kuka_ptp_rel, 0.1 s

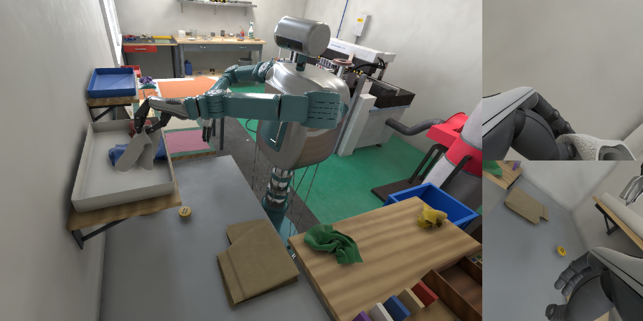R joints 42 71 -63 120 80 -37 -21, 378 -221 193, 5 9 -99, 50 86 11, 24, tips 15 27 124, 21 66 125, 4 67 125. L joints 121 40 -119 91 23 -40 95, 689 212 534, 71 -5 -71, -70 5 -71, 1, tips 10 -30 123, 21 -45 124, 4 -46 125. Torso joints 427. Base. Camera 667 834 860, -35 -73 -59, -92 38 7

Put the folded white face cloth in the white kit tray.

R: PTP_REL {A1 0.07, A2 0.08, A3 0.06, A4 0.11, A5 0.06, A6 -0.07, A7 0.05}
R: GRIP(24.0)
L: PTP_REL {A1 -1.69, A2 -1.43, A3 0.58, A4 -3.17, A5 -2.13, A6 1.01, A7 1.31}
L: GRIP(0.0)
SET_torso({t1 -0.8})
